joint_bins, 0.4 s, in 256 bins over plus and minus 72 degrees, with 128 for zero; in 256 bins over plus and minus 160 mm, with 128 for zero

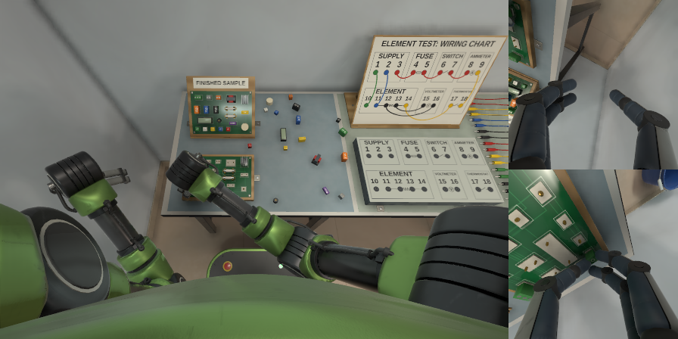R joints -57 13 98 -23 -91 -96, 367 218 3, -11 37 -92, -89 38 26, 0, tips 0 -12 144, 12 11 146, -12 -1 143. L joints 34 -13 141 -25 -100 -105, 355 420 89, 42 -3 -91, -33 93 -18, 48, tips 0 33 145, 12 -32 147, -12 -32 147. Torso joints 558. Base. Head 0 65. Camera 93 2 741, 42 0 -91, 0 -100 0

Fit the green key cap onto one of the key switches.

128 128 127 128 129 129 0 128 130 127 128 125 127 128 126 127 128 128 128 128 128 128 97 128 128 128 128 128 128 128 128 128 128 128 128 128 128 128
